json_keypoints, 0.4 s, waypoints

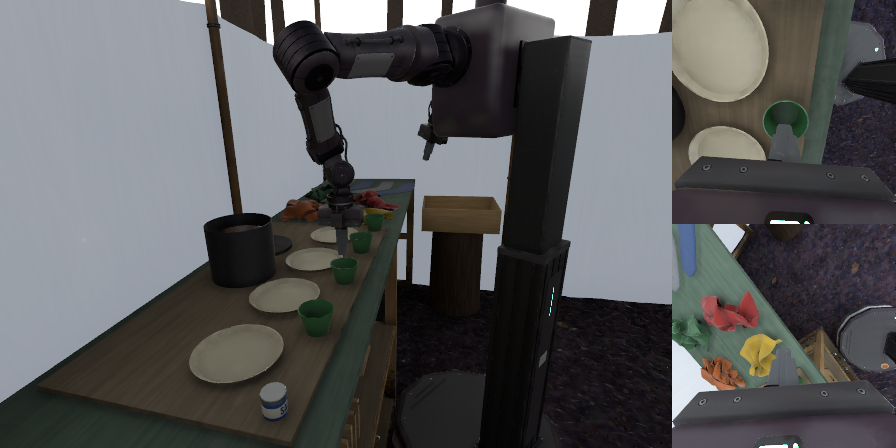R 438 -297 1065, 31 0 -95, -95 -1 -31, 0. L 241 334 904, 0 0 -100, -84 -54 0, 0. Base. Camera -447 923 1266, 73 -61 -30, -65 -76 -4
{"right": {"points": [400.5, -297.5, 1179.5, 447.0, -296.9, 1068.5, 428.0, -297.1, 1062.3]}, "left": {"points": [241.1, 334.1, 1024.4, 232.3, 328.8, 904.5, 249.1, 339.6, 904.4]}, "base": [0.0, 0.0, 0.000]}

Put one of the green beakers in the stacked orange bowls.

{"right": {"points": [400.9, -297.4, 1179.3, 447.5, -296.9, 1068.3, 428.5, -297.0, 1062.1]}, "left": {"points": [238.2, 332.4, 1006.9, 229.4, 326.8, 886.9, 246.6, 337.8, 886.9]}}
